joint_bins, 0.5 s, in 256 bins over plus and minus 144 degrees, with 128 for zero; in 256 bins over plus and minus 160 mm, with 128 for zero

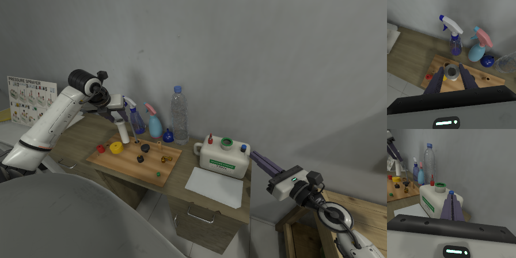R joints 34 25 -52 88 -86 20 -54, 568 65 160, 48 86 -17, 87 -49 0, 3. L joints -14 57 41 111 -137 98 35, 374 637 208, 34 38 -86, 72 -70 -2, 48. Torso joints 366. Base. Head 36 40. Camera 139 49 594, 62 44 -64, 58 -81 0

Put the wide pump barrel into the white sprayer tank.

128 128 128 128 128 128 128 13 137 134 121 134 144 136 137 77 127 128 128 128 128 128
